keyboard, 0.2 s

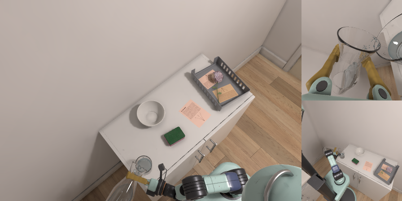R -146 1032 170, -93 3 36, 8 99 13, 53. Camera 1965, -5 88 46, 100 6 0

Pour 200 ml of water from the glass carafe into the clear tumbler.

> d1 f1 w1 k2 j2 x9
